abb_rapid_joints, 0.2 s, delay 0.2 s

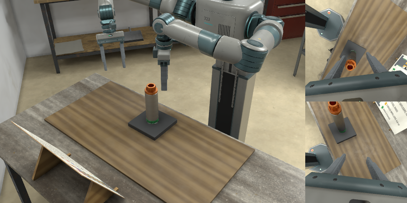R joints 128 67 -125 120 -75 61 -8, 546 -312 1137, 23 32 -92, 82 -57 1, 80. L joints 99 18 -81 99 -80 99 -150, 560 11 1179, 1 -1 -100, 80 60 0, 78. Torso joints 787. Base. Camera 1461 748 1913, -60 -54 -58, -65 76 -4
T_ROB_R: MoveAbsJ [128.1,66.5,-124.8,120.1,-74.7,60.8,-7.7], vmax, fine, tool0;
T_ROB_R: g_MoveTo 79.6;
T_ROB_L: MoveAbsJ [99.4,17.7,-81.1,99.3,-79.6,99.5,-150.3], vmax, fine, tool0;
T_ROB_L: g_MoveTo 78.0;
Set_torso [786.6];
Set_base [0.0,0.0,0.0];

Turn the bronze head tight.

T_ROB_R: MoveAbsJ [128.1,66.6,-124.8,120.1,-74.8,60.8,-7.7], vmax, fine, tool0;
T_ROB_L: MoveAbsJ [100.2,28.6,-81.6,106.4,-77.8,100.0,-133.3], vmax, fine, tool0;
